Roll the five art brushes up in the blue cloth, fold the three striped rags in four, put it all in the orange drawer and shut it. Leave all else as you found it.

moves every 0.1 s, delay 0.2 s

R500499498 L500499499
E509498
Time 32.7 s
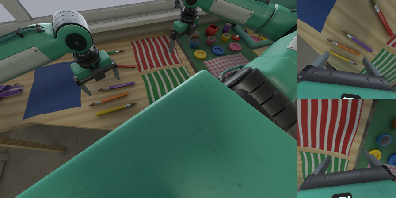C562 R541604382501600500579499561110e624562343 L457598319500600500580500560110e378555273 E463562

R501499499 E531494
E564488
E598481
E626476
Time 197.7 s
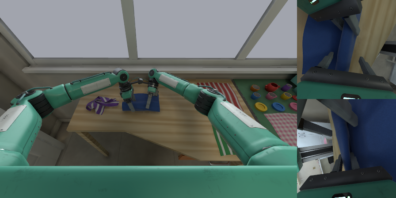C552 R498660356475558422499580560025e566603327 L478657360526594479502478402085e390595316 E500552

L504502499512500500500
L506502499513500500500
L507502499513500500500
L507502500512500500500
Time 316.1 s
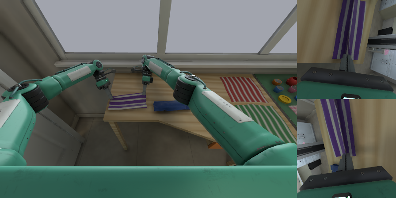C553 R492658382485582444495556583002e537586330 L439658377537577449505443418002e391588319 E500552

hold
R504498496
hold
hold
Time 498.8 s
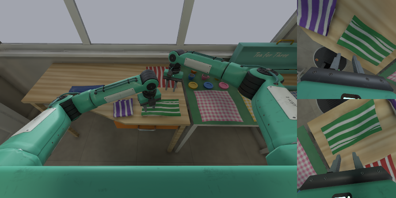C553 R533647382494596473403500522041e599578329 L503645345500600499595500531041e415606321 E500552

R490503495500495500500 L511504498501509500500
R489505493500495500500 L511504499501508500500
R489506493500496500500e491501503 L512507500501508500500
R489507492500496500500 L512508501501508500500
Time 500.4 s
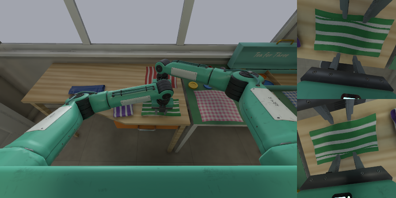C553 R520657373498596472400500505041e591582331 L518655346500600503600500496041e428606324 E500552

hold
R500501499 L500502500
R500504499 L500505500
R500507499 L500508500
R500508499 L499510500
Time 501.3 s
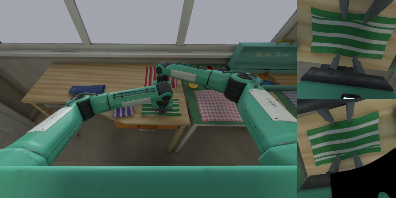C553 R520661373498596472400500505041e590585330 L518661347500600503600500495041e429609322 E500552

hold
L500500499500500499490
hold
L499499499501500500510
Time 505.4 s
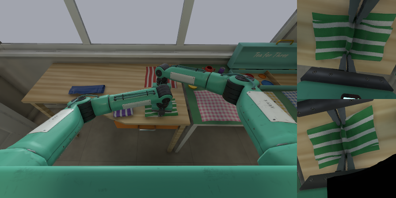C552 R520664373498596472400499504006e590586330 L519664348500600504600500495004e429610322 E500552

L499502499
hold
L499503499
hold
R500502499
hold
R499503499
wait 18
R500502499
hold
R500503499
L499502499
hold
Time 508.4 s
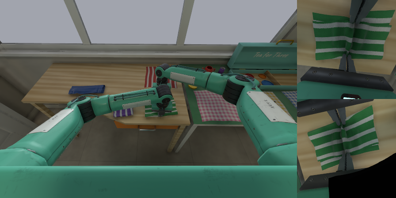C552 R520664373498596472400499504002e590586330 L519664348500600504600500495004e429610322 E500552

L499503499
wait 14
R500502499 L499502499
L499501499
R500501499 L499500499
R500500499 L499499499
hold
R499499499 L500499499
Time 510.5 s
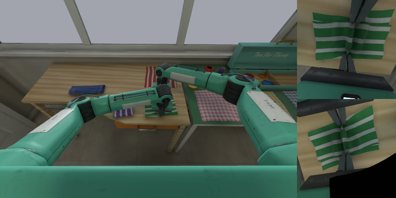C552 R520664373498596472400499504002e590586330 L518664347500600504600500495004e429610322 E500552

hold
hold
R500499499 L499498499
hold
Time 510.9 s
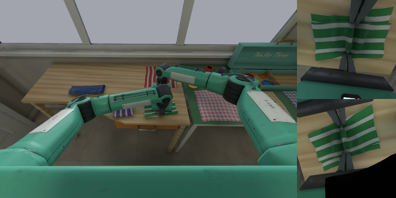C553 R520664372498596472400499505002e590586330 L519664347500600504600500495004e429610322 E500552

R500497499 L500497499
R500495499 L500495499
R500492499 L500492499
R500490499 L499491499
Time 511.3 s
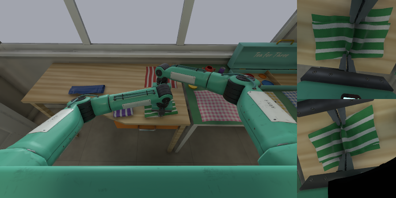C553 R520663372498596472400499504002e590586330 L519662347500600504600500495004e429609322 E500552

R500488499 L499489499
R499488499 L499489500
R499489499 L500489500
R499490499 L500490499
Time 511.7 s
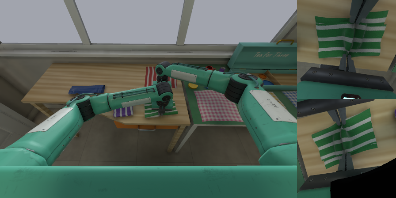C553 R520659372498596472400499504002e591584330 L518658347500600504600500495004e429608323 E500552

R500492499 L500491499
R500494499 L499494499
hold
R499498499
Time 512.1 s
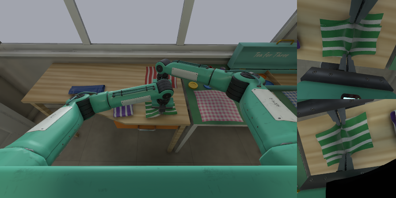C553 R520655372498596472400499504002e592583330 L519655347500600504600500495004e429607323 E500552

L500499499
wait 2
R500497499 L500497500
R500494499 L499494500
R500491499 L499491499
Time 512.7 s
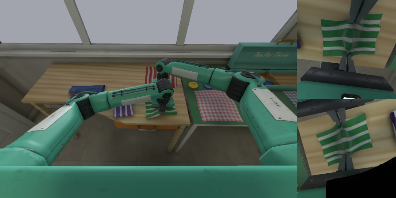C553 R520655372498596472400499504002e592583330 L519655347500600504600500495004e429607323 E500552

R499489499 L499489499
R499487499 L500488499
R500486499 L500487499
R500486499e500490502 L500486499
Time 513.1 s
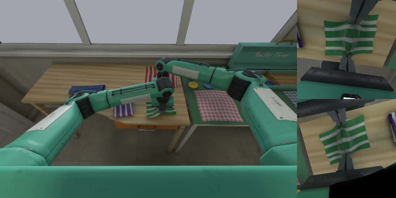C553 R520651372498596472400499504002e593581331 L518651347500600504600500495004e429605324 E500552

R500485499e500490502 L499485500
R499484500 L499484500
R499484500 L499484500
R500485500 L500485500
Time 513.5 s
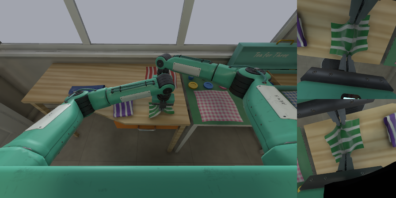C553 R520646372498596472400499504002e594577331 L518646348500600504600500495004e429603326 E500552

R500486499 L500486500
R500486500 L500486500
R499487500 L500486500e500491504
R499488500 L499488500
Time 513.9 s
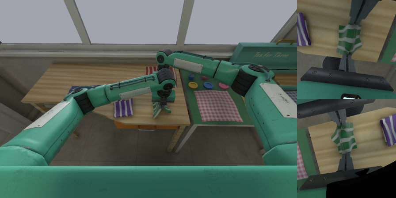C553 R520640373498596472400500504002e594575332 L518640348500600504600500495004e429601327 E500552

R499490499 L499491500
R500492500 L499493500
R500494500 L500493500
R500495501500501500500 L500495501
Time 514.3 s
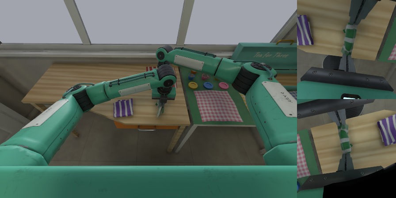C553 R520636373498596472400499504002e594573332 L518636348500600504600500495004e429598328 E500552

R501496501500502500500 L500497501500502500500
R503497502501504500500 L499498502500504500500
R504498502501505500500 L499497503500505500500
R505497503500507500500 L499497504500507500500
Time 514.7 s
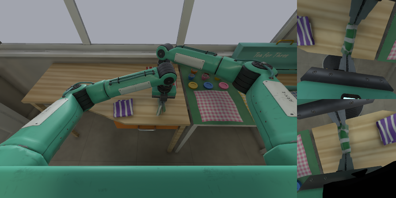C553 R521635374498596472400499506002e595573332 L518635349500600503600500494004e430597328 E500552

R506497503500508500500 L499498505500509500500
R508497504500510500500 L499498506500510500500
R509498504500512500500 L499498507500511500500
R510498505500513500500 L499497508500512500500
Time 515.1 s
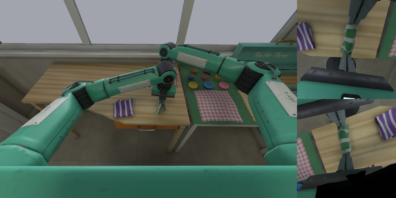C553 R524634376494596473402499519002e597573331 L518634352500600503598500481004e429596329 E500552

R511498504500514500500 L499498509501514500500
R511497504500515500500e510499496 L499498510501515500500
R512498504501515500500e511498496 L499498510500515500500
R512497505501516500500e510500496 L500497511500516499500
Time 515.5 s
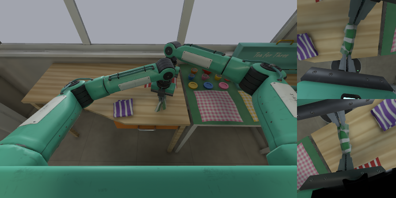C553 R528633378490596474407500535002e602573329 L518633355501600504594501465004e429593330 E500552

R513498505500517500500e511500495 L500498512500517499500
R512498504500517500500 L500498513500517500500
R512498503500518500500 L500498514501517500500
R512497503500518500500 L501497514501518500500
